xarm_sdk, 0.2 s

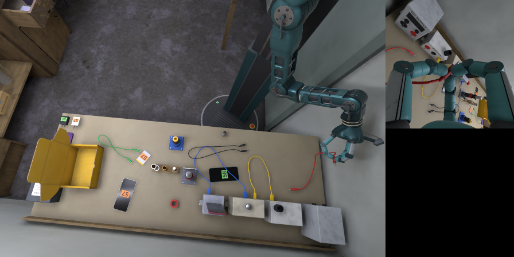R 256 466 315, 82 28 -51, 53 -71 46, 9, tips 0 -13 136, 10 6 136, -12 7 136. Base. Camera 688 71 1072, -24 -17 -95, -61 80 1
arm.set_servo_cartesian([256.0, 465.8, 314.8, 137.6, -46.8, 70.2])
arm.set_gripper_position(51)
arm.move_thumb(0.0, -12.5, 135.9)
arm.move_index(9.9, 5.7, 135.7)
arm.move_middle(-12.4, 7.2, 135.8)
base.move(0.0, 0.0, 0.0)

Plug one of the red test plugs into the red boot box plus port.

arm.set_servo_cartesian([251.7, 480.3, 301.8, 140.5, -45.8, 73.3])
arm.set_gripper_position(0)
arm.move_thumb(0.0, -8.5, 132.9)
arm.move_index(10.0, 5.2, 136.2)
arm.move_middle(-6.4, 1.2, 130.7)
base.move(-0.3, 0.0, 0.0)
